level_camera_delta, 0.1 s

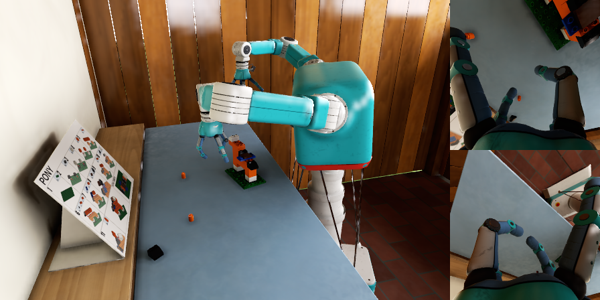R 64 452 1583, 0 100 0, 8 0 -100, 11, tips 0 -13 111, 96 0 108, 0 12 111, -92 0 112. L -69 502 1033, 1 100 1, 87 -1 49, 46, tips 0 30 123, 96 0 109, 0 -29 123, -96 0 109. Base. Camera 651, -2 43 90, 100 5 0

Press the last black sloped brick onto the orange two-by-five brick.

R500500500500500500501t500500500i500500500m500500500r497500497 L474512448500497501499t500500500i501500500m500500500r500500500 B500500500
